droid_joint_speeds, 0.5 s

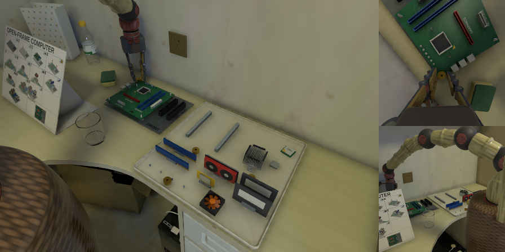R joints -6 66 16 45 0 54 147, 820 82 832, -1 0 -100, -63 78 1, 29. Torso joints 313. Base. Camera -2 -407 1379, 70 21 -68, 29 -96 0

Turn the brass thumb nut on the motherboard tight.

[0.00, -0.01, 0.01, 0.01, 0.00, -0.01, -2.01, 0.78, 0.000, 0.000, 0.000, 0.000]
